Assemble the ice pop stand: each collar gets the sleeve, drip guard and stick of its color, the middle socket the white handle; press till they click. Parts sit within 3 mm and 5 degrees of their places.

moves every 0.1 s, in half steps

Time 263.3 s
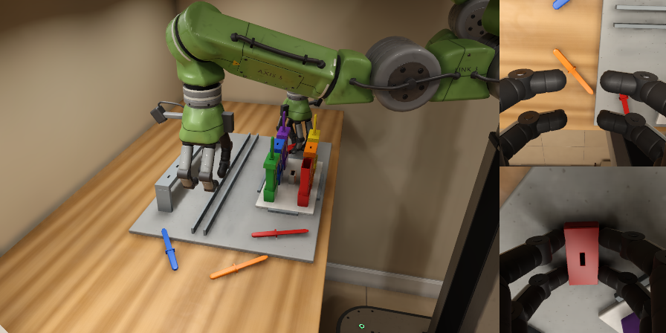C530 R532633515499600500555500417024t519480646i518519646m482520646r482480646e607576497 L481594400500600500525500597024t518520631i518480630m482480630r482520631e557545400

Rt500522489i500467483m500466483r500534483
Rt500522490i500468484r500533484
Ri500469485m500468484r500532484
Rt500521491
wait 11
R504494499
R503468497
R503434495500500502500
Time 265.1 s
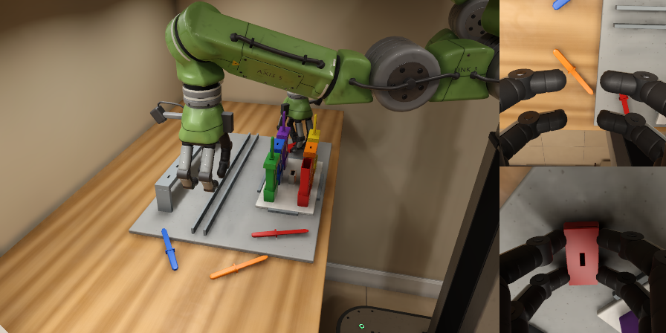C530 R532630515499600500555500417022t519481646i518518646m482519646r482481646e607576497 L481594400500600500525500597024t518520631i518480630m482480630r482520631e557545400

R505404487502500510500
R509390476506502517500
R512386461505508523500
R511390448505508523500
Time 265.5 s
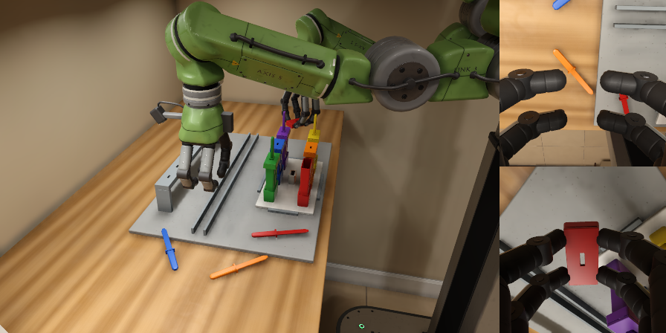C530 R533608510487599503552509415022t519481646i518518646m482519646r482481646e613572496 L481594400500600500525500597024t518520631i518480630m482480630r482520631e557545400

R508398435506490517500
R504410421508466509500
R494432405509444496500
R487454392509432486500
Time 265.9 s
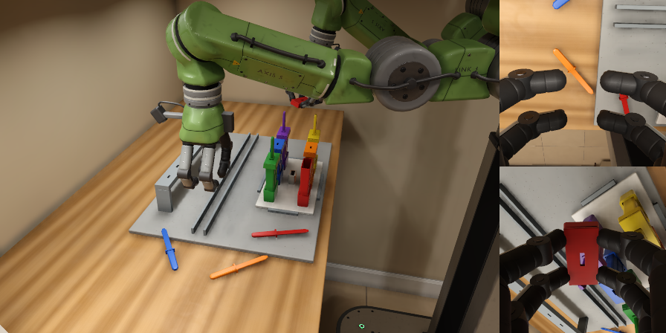C530 R533589493479598505569518430022t519481646i518518646m482519646r482481646e613564495 L481594400500600500525500597024t518520631i518480630m482480630r482520631e556545400

R481476385508426480500
R483494381503430475500
R489512382497450476500e438456470
R496526384494472481500e446476467
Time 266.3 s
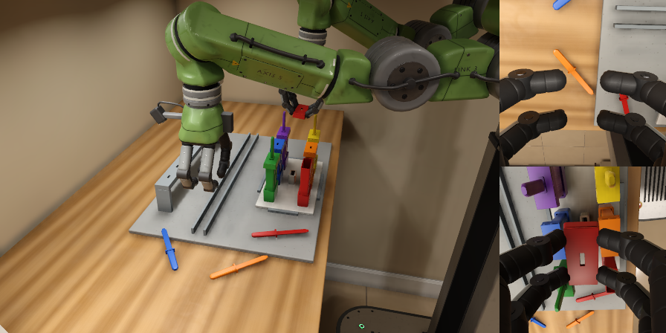C530 R530587468495600502595505470022t519481646i518518646m482519646r482481646e601553490 L480594400500600500525500597024t518520631i518480630m482480630r482520631e557545400

R502538395496488489500e460502468
R505542411497496497500e475516471
R507540435e488520480 Le498500500
R505534456
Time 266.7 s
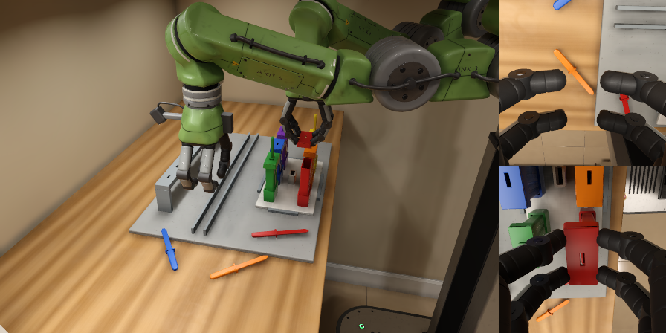C530 R530595448501600501597500476022t519481646i518518646m482519646r482481646e595554484 L481594400500600500525500597024t518520631i518480630m482480630r482520631e557545400

R504520479
hold
hold
hold
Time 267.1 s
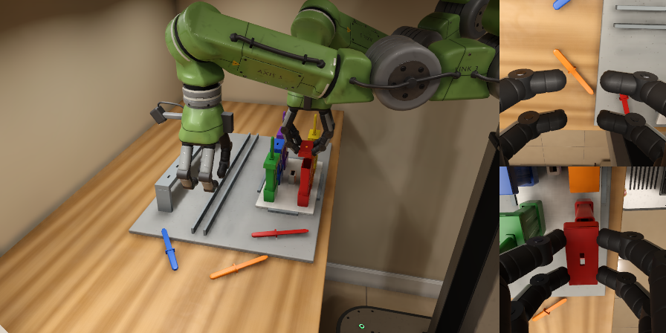C530 R530598445500600500597500475022t519481646i518518646m482519646r482481646e594556483 L481594400500600500525500597024t518520631i518480630m482480630r482520631e557545400

hold
R506520501498500500500
R508540500496500501500
R504536501
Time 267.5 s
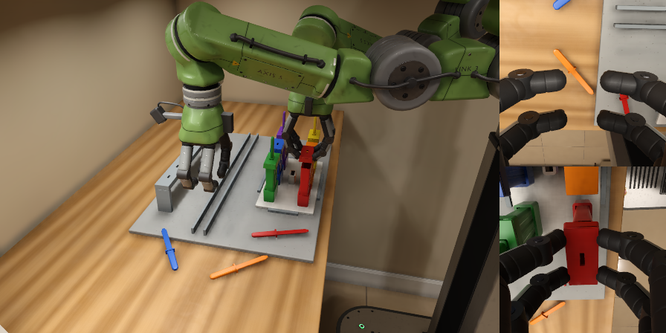C530 R531603445500600499597500475022t519481646i518518646m482519646r482481646e596559484 L481594400500600500525500597024t518520631i518480630m482480630r482520631e557545400

R502522502498500500500
R502516502
R502518502
R502522502
